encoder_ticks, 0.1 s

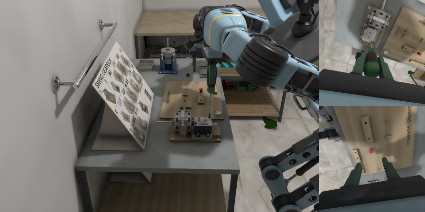R joints 131 59 -84 120 -82 98 -25, 448 -269 126, 1 0 -100, 100 -6 1, 53. L joints 151 19 -92 99 116 -93 84, 449 36 230, -1 1 -100, 6 -100 -1, 31. Torso joints 290. Base. Camera 596 1053 721, 3 -86 -51, -100 -2 -3
3533,2722,1088,3418,1114,3159,1765,53,3767,2263,1004,3176,3373,985,3002,31,290,0,0,2048

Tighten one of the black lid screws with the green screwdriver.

3533,2722,1088,3418,1114,3159,1765,53,3810,2265,955,3179,3405,1024,3308,0,290,0,0,2048
